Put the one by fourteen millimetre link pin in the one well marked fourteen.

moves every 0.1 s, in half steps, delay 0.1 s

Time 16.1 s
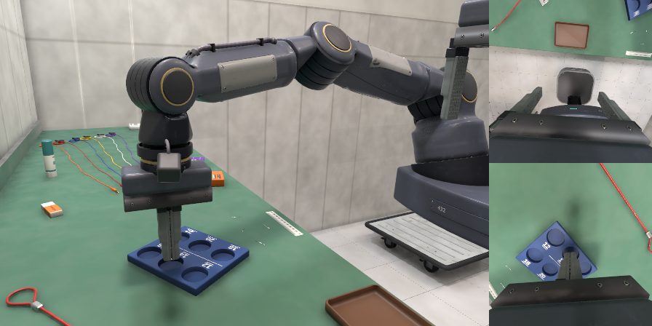C516 R474564355500600500406500465000e533494406 L570514341500600500458500591110e642431324

R500512500
R500516500
R503514500
R504510502
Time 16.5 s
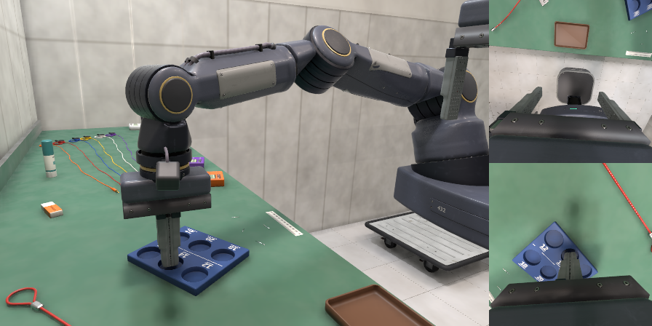C516 R474567355500600500406500465000e533495405 L570514341500600500458500591110e642431324

R504506502
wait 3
R503498500500500500508
hold
hold
R501498502
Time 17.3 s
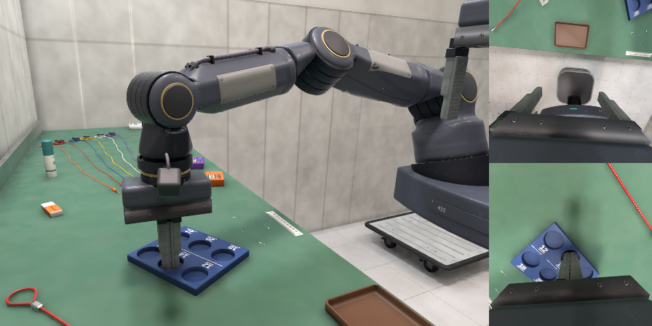C516 R474568355500600500406500465000e533496405 L570514341500600500458500591110e642431324

hold
hold
R503494500
R503488500
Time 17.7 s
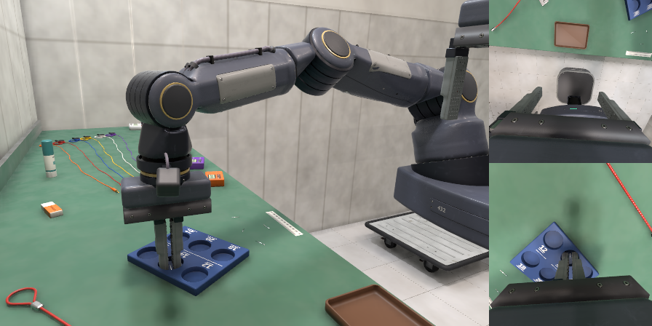C516 R474568355500600500406500465006e533496405 L570514341500600500458500591110e642431324

R503474500
R504458502
R502458503
R502476503
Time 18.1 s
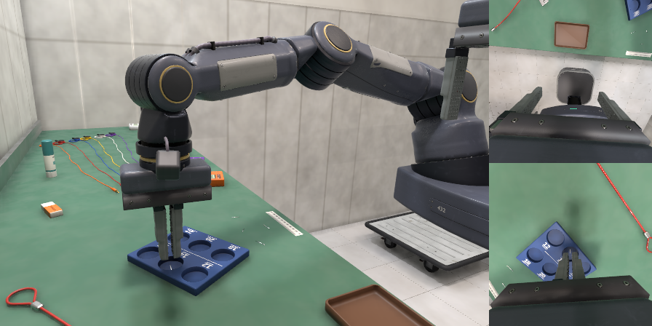C516 R474563355500600500406500465006e533494405 L570514341500600500458500591110e642431324

hold
hold
hold
R505482504500500500540
R509464506500500500540
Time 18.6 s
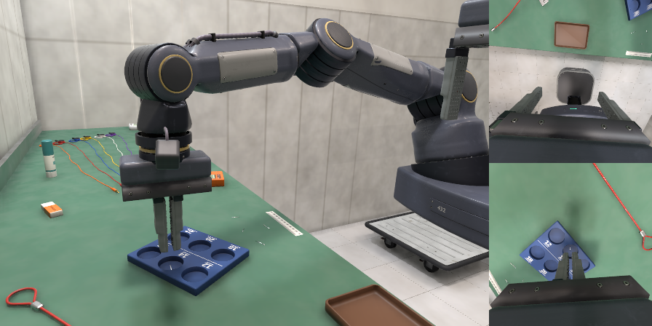C516 R474561355500600500406500465006e534493405 L570514341500600500458500591110e642431324

R519446509500500500540
R529440513500500500540
R537440518500500500540
R540446518500500500540e509444543
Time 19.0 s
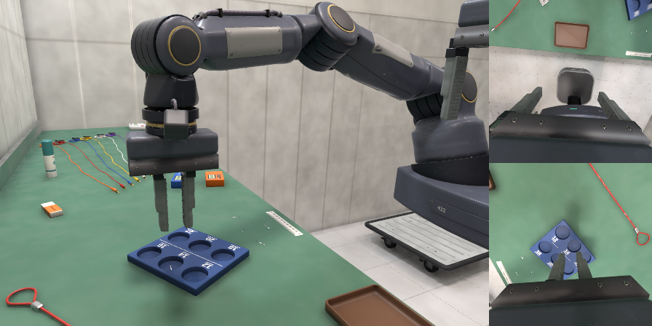C516 R477551357500600500406500465029e535484409 L570514341500600500458500591110e642431324

R533458515500500500540
R525470514500500500540
R515484507499500498540
R508492501499500498540
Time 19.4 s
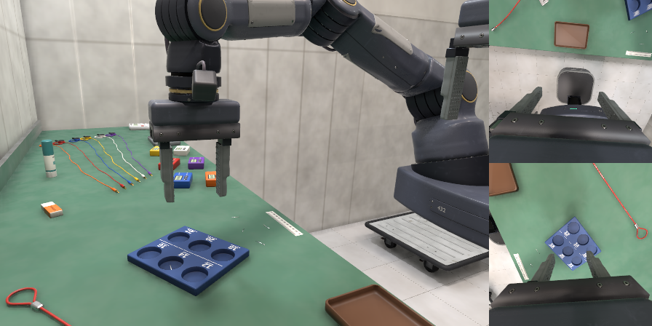C516 R483543360499600500406500465069e537474417 L570514341500600500458500591110e642431324

R503498500500500500527
hold
hold
hold
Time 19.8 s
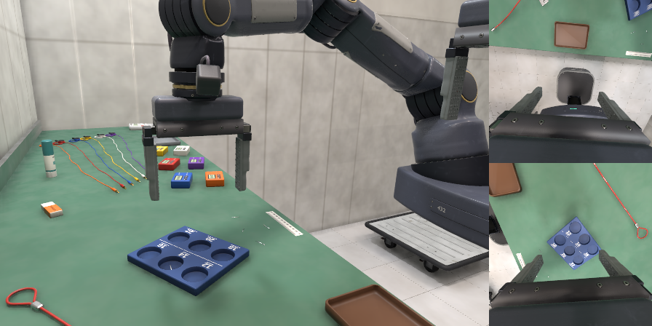C516 R484542360500600500406500465110e537473418 L569514341500600500458500591110e642431324

hold
hold
hold
hold
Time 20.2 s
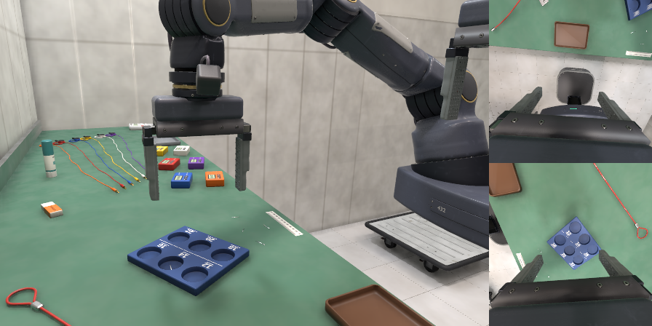C516 R484542360500600500406500465110e537473418 L570514341500600500458500591110e642431324

hold
hold
hold
hold
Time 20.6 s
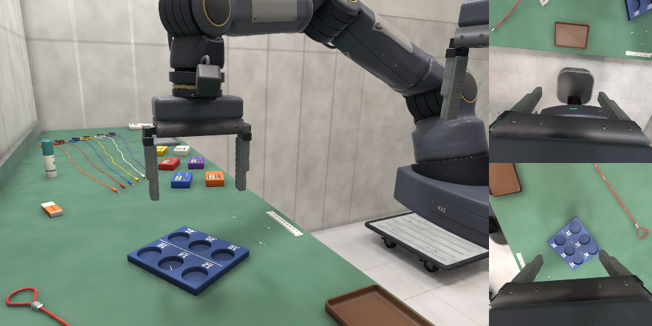C516 R484542360500600500406500465110e537473418 L570514341500600500458500591110e642431324

done
